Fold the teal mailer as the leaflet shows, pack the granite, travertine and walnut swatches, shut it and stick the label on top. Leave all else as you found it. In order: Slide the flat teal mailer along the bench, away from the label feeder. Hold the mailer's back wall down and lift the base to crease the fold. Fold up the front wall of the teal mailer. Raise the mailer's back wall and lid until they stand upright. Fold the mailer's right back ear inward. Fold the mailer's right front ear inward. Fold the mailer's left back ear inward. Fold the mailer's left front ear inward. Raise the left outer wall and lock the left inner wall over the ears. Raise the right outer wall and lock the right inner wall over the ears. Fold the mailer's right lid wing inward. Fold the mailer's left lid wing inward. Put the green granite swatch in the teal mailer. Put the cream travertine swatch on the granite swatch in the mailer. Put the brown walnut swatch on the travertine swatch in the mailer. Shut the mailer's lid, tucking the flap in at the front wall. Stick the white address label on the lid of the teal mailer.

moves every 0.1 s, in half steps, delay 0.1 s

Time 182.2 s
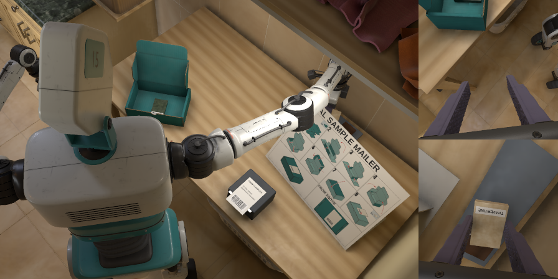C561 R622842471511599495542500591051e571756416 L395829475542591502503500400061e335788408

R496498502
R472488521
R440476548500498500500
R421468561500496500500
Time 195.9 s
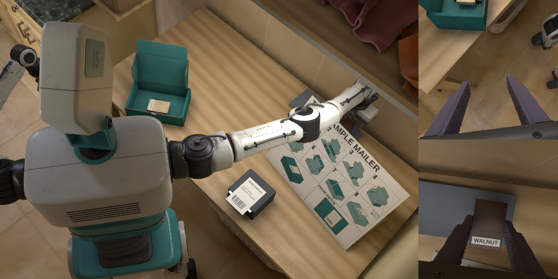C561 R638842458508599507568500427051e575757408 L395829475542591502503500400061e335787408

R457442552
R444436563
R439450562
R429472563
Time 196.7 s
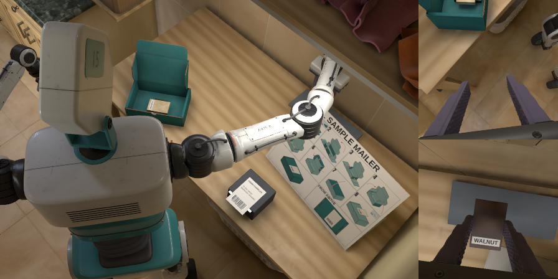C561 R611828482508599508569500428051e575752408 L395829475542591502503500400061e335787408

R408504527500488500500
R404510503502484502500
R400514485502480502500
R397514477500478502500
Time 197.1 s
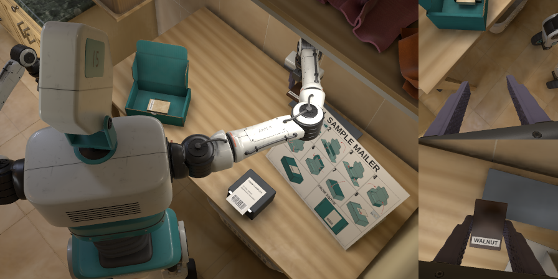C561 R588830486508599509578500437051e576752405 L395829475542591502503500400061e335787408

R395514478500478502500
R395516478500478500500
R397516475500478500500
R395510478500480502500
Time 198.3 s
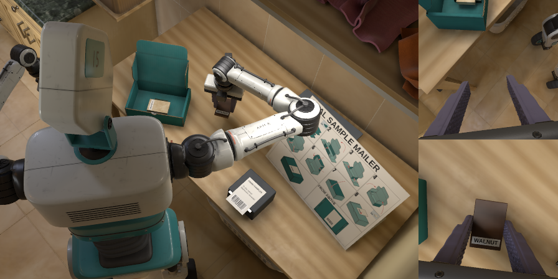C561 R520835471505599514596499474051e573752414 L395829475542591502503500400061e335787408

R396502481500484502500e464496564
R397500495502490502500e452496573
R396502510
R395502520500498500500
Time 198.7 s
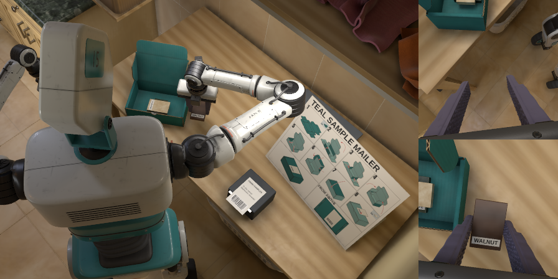C561 R497835470503599515598499481051e562752430 L395829475542591502503500400061e335787408

R396500526
R401502535
R408508545500500502500e417500560
R418516548e418502550
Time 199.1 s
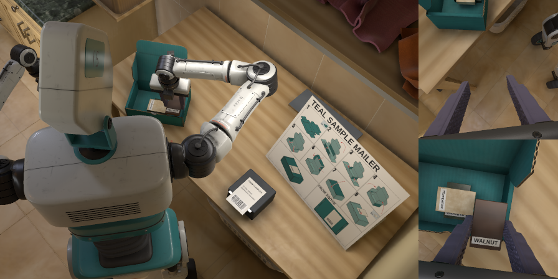C561 R478836476504599514598499482051e548753443 L395829475542591502503500400061e335787408

R428524549e429518537
R451550533e448530523
R475568516
R492558505
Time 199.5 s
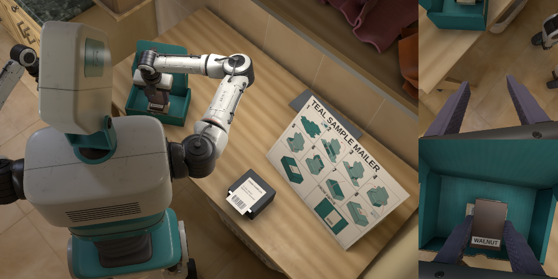C561 R464844484504599514598499482051e532756452 L395829475542591502503500400061e335787408

R500530500
R502510500
R502502500
hold
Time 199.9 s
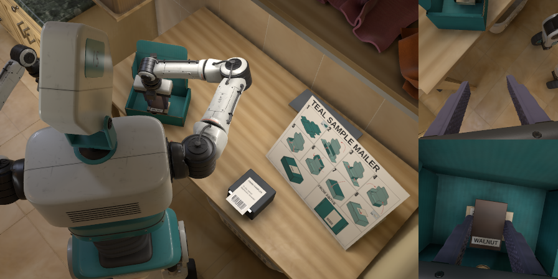C561 R464850484503599515598500482051e530760452 L395829475542591502503500400061e335787408

hold
hold
R500502500500500500515
hold
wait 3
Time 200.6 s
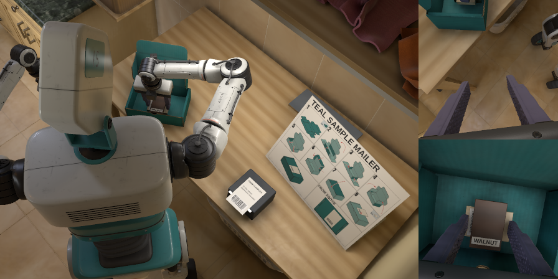C561 R464850484503599515598500482066e530760452 L395829475542591502503500400061e335787408

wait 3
R500492500
R500454500
R500420500
R500438500
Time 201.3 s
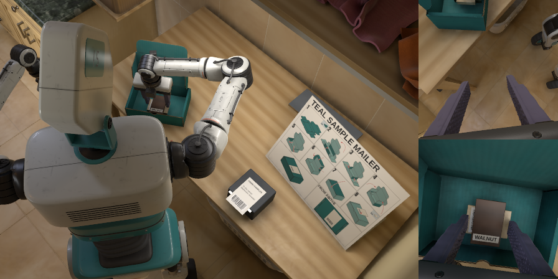C561 R464841484503599515598500482066e532756452 L395829475542591502503500400061e335787408

hold
hold
hold
R505476487498484502460 L514502505500502500500
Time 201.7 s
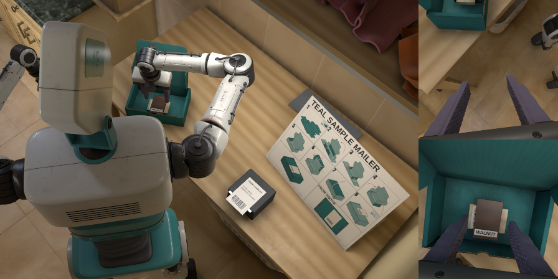C561 R464838484503599515598500482066e532755452 L395829475542591502503500400061e335787408

R510452475496468502460e535470487 L531506509500504500500
R513442471496462504460e537466483 L539506508500506500500
R511444471496462504460 L537506509500506500500
R508448481498462502461 L535506511500506500500
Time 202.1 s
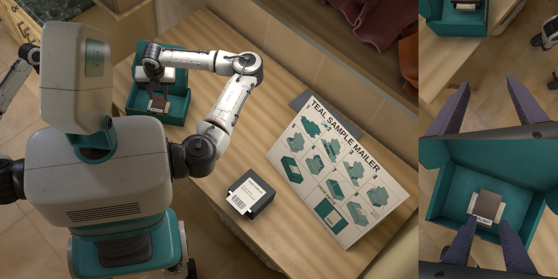C561 R466829479497599513600502504028e538751449 L402830476542591500500500400061e338788411

R505454491496460502500 L535506511500506500500
R502454500496462502500 L535506511500506500500
R502456502496462504500 L535506511500504500500
R502456504496462504500 L537506511502504500500
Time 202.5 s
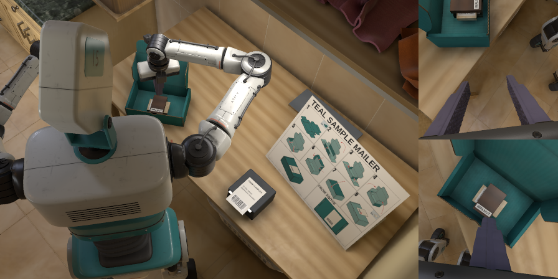C561 R467818477492599509594505533000e543747446 L409832479542591498495499400061e344788416

R504456504496462502500 L537506511502506500500
R502456502498462502500 L537506511500506500500
R502456504498462504500 L535506511500506500500
R503456510496462504500 L535506509500504500500
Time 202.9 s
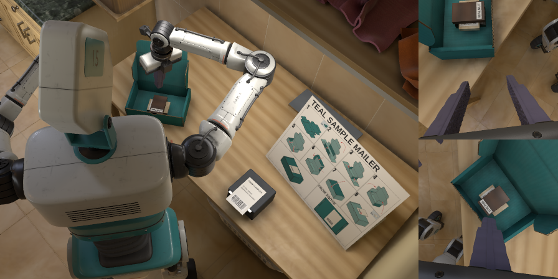C561 R467808478487599504581508559000e545744445 L417833481542591496491500400061e350788420

R503458514496462502500e492486503 L535506509500504500500
R500462520498460502500e485486507 L537506511500506500500
R499464528498460504500e481488510 L535506511500506500500
R501464530496462504500 L535506511500506500500
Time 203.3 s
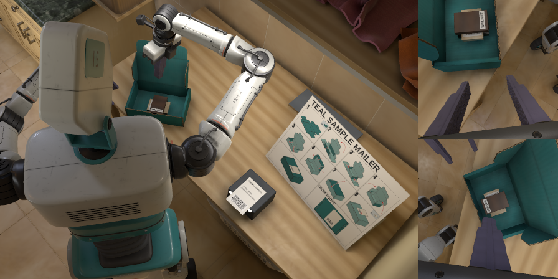C561 R468799482484599497560512579000e544742445 L425834483542591494487500401061e357787424

R501462530496462502500 L535508509
R501462532498462502500 L537506511502504500500
R501466536498462504500 L535506511502506500500
R504482562498470504500 L525508508
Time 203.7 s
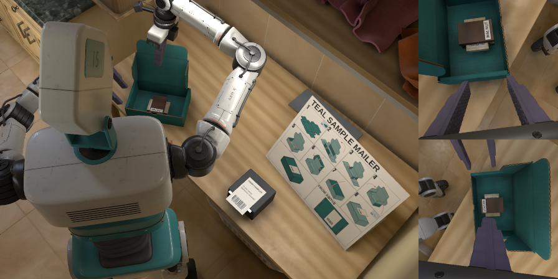C561 R468791488483598490535516593000e537740448 L433836486542591493483500401061e365786427

R504500590500478502500 L512512503500502500500
R504510592500484500500 L504512502
R503510580502488500500 L502512500
R504508568502490500500 L500510500
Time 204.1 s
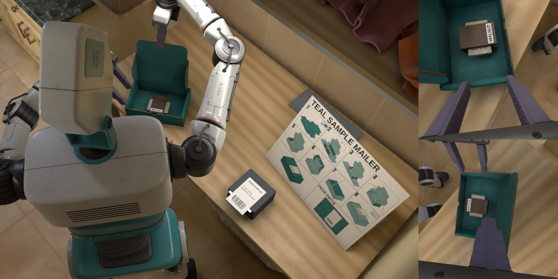C561 R469791506483597485519518597000e523740454 L436838486542591492482500402061e368786428

R504506544 L500506500
R502504518
hold
hold
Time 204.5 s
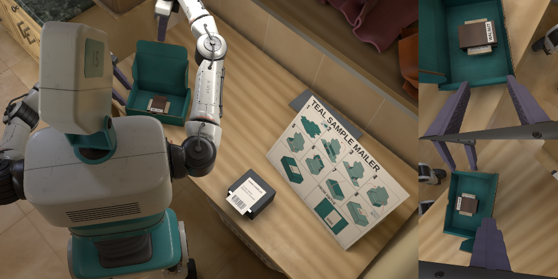C561 R469792513483597485515518597000e511740456 L436839486542591492482500402061e369786428

R500512502 L500506500
R500522502 L500512500
R500522500 L502518500
R499512494502500500500e518500498 L500516500
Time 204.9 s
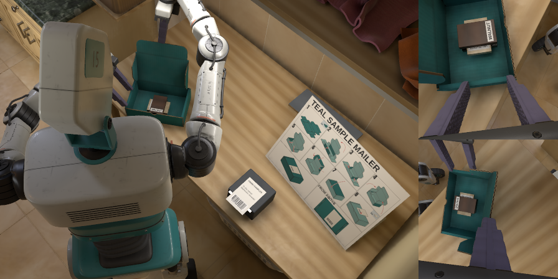C561 R469795513484598486516517597000e512741456 L436841486542590492482500402061e369787428

R496504480508500499500e549494491 L498514500
R495500468516502497500
R492502461520502496500
R494504460522504496500
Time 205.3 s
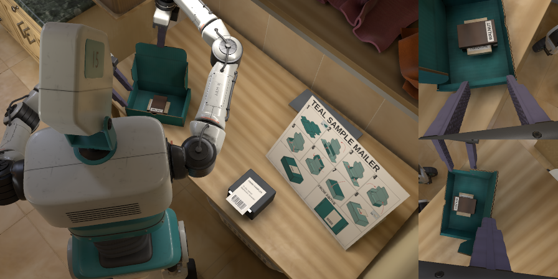C561 R468794508485599495517508598000e522740454 L436841486542590492482500402061e369787428

R494510460522504496500
R494518458524504494500
R492530453524504494500
R491546449526504494500
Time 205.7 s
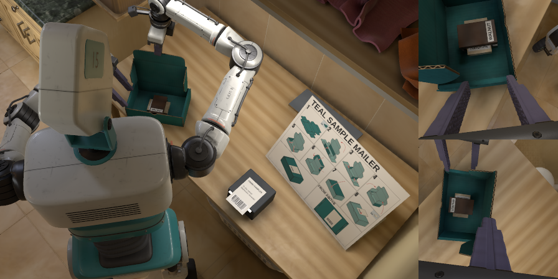C561 R466794498489598517520485597000e538739448 L436841486542590492482500402061e369787428

R491566445528504493500
R493582444528504493500e521518490
R494568460526504496500
R498550476522504496500
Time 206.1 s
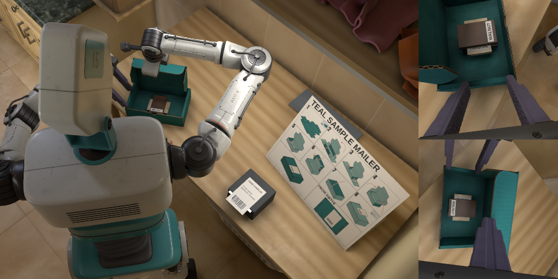C561 R464807486494592539521463591000e542742446 L436841486543590492482500402061e369787428

R499544484520504496500
R499544488520504494500
R501552494524504494500
R502556502524504494500
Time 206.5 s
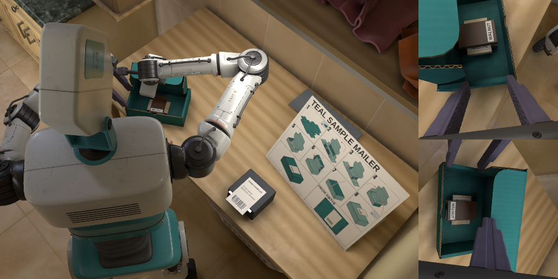C561 R464816483497584554522448583000e540747448 L436841486542590492482500402061e369787428

R503540506516504497500
R505514506504502500500
R502480500488500501500
R502446498474498502500e517456488
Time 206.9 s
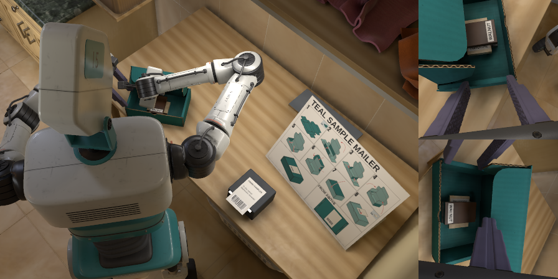C561 R464818483498582557523445580000e539748448 L436841486542590492482500402061e369787428

R503424508468496505500e524446482
R504418524469496507500
R505422536
R506432540
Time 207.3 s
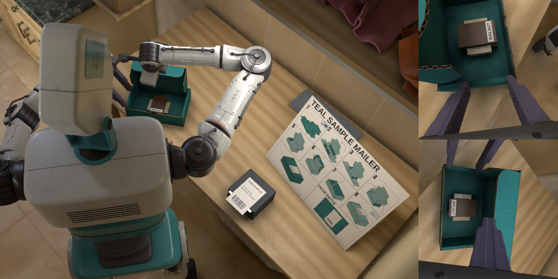C561 R465801487494592540522462590000e542739445 L436841486542590492482500402061e369787428

R504460526
R501488510500500500500
hold
hold
R500502502
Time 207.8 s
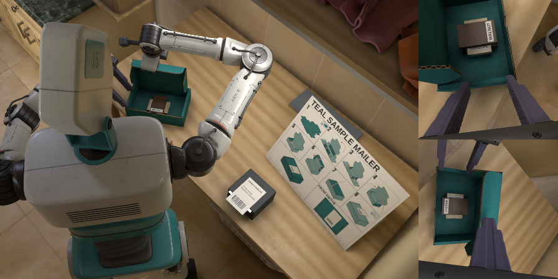C561 R465796490494592539522463590000e542737445 L436841486542590492482500402061e369787428

hold
R500504504
hold
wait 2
R507502513500500500540
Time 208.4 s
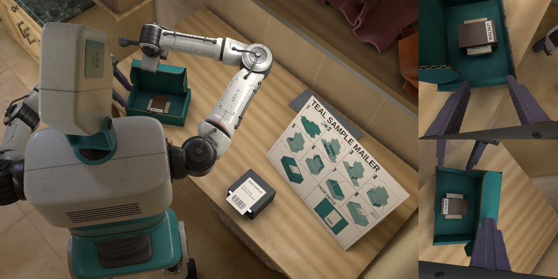C561 R465796490494592540522463590000e542737445 L436841486542590492482500402061e369787428

R514504525500500500540
R517506531500500500540
R515504529500500500540
R515504529500500500540
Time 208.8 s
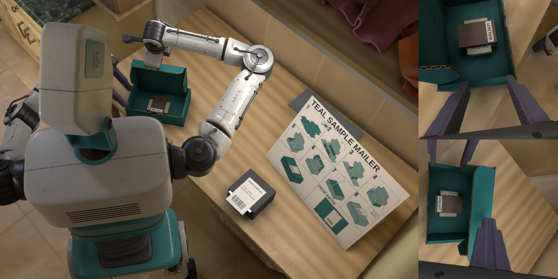C561 R468797495494592540522462590005e543738445 L436841486542590492482500402061e369787428

R515504527500500500532
R510504517
hold
hold
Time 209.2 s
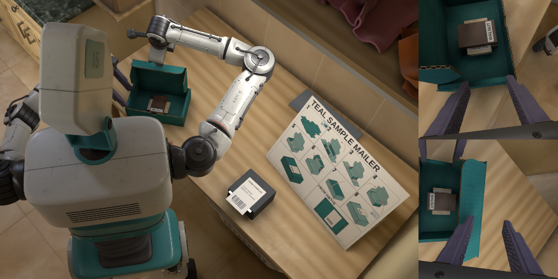C561 R470797499494592540522463590048e544739445 L436841486542590492482500402061e369787428

R500520496
R499536490
R496538482e502508500
R496534474
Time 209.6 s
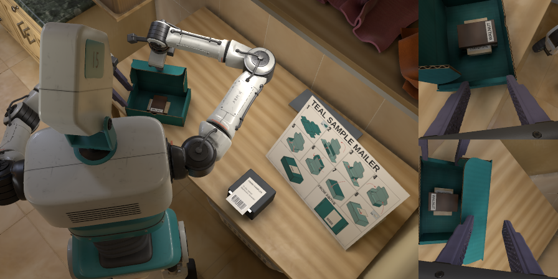C561 R470803496494592540522462590048e544741444 L436841486542590492482500402061e369787428

R493536470
R493544467
R493548467
R493550469
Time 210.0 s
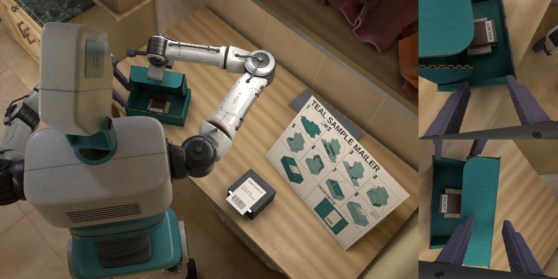C561 R469810490494592540522462590048e545743444 L436841486542590492482500402061e369787428

R493554470
R493558470
R496562474
R496564478e496524504
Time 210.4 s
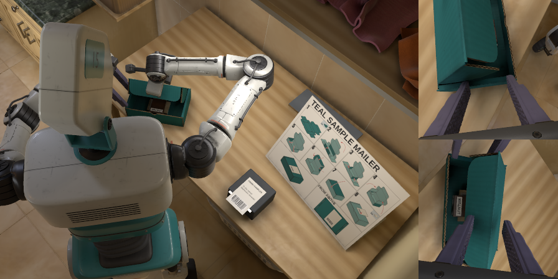C561 R467821483494592540522462590048e545748445 L436841486542590492482500402061e369787428

R497560484e493518507
R497554488e492522505 Le500504498
R499546492
R500538496
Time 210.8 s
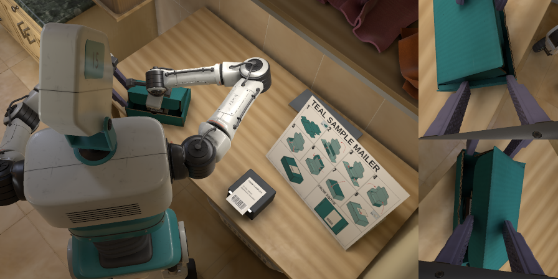C561 R466833479494591540522462590049e543754446 L436841486542590492482500402061e369787428

R502532498
R502528498496500500500
R500520496484500499500
R499512494472498497500
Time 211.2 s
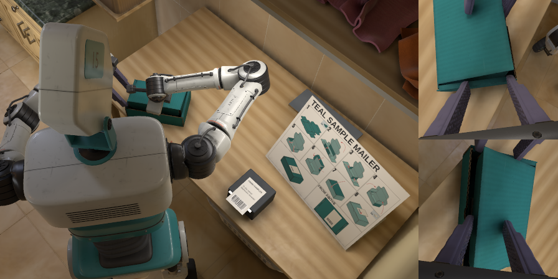C561 R466837477494592539521463591050e543756446 L436841486542590492482500402061e369787428

R499512494466496497500
R498512498464498497500
R498512502466498499500
R498512504468500499500
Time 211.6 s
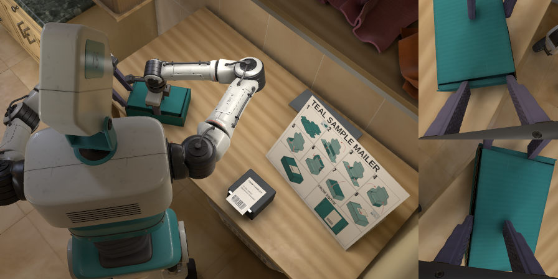C561 R466839476497599513518488598051e538755449 L436841486542590492482500402061e369787428

R499514508472500499500
R499512512478500498507 L498512500
R499498510486500499500 L498498502
R499482508e496486502 L500484504
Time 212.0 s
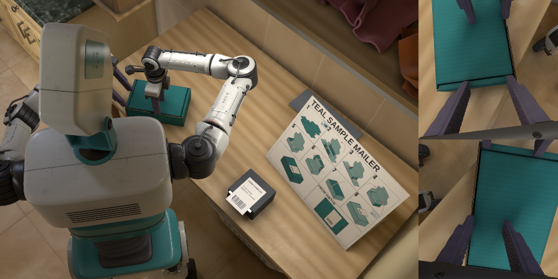C561 R466840477500600497518503598048e534756451 L436841486542590492482500402061e369787428

R498482502 L500482504
R500490500 L500490500
hold
hold
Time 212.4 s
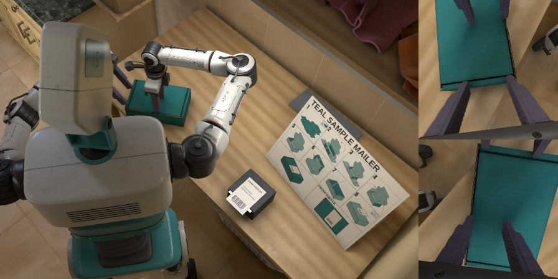C561 R466838477500600497518503598048e534754451 L436839487542591492482500402061e369786428

hold
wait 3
R500500498
hold
hold
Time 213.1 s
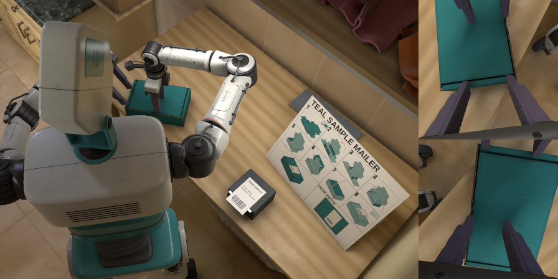C561 R466838477499600497518503598048e534754451 L436839487542591492482500402061e369786428

hold
R500474500 L500470500
R500454500 L500446500
R500464498 L500458500
hold
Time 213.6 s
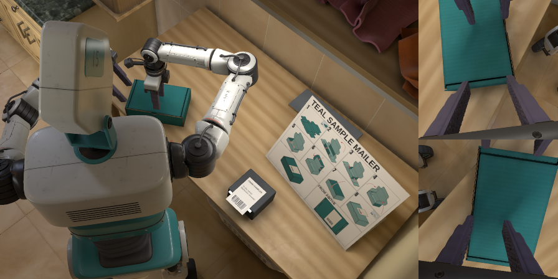C561 R466832477499600497518503598048e535752450 L436831487542591493482500402061e368783429

hold
hold
hold
B500500495
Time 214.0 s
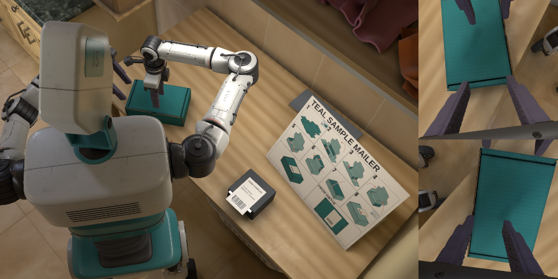C561 R466831477499600497518503598048e535752450 L436831487542591492482500402061e368783429

L500500500 B500500486
B500500475
L502500500 B500500465
R502500500 L504500499 B500500455
